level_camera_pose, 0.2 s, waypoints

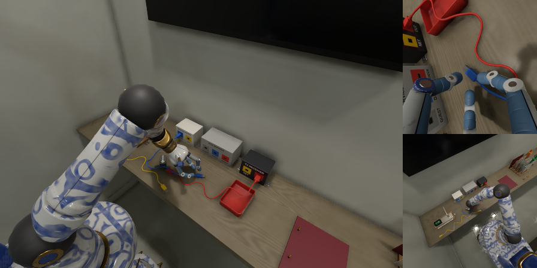R -14 660 527, 61 78 -10, -77 62 12, 28, tips 0 -22 147, 19 11 146, -19 11 147. Base. Camera 705, 2 65 76, 100 -2 0
R496665382561578490423562512028t500500500i500500500m500500500 B500500500

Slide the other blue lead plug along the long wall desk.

R499670381562578491423562512029t500501500i500500501
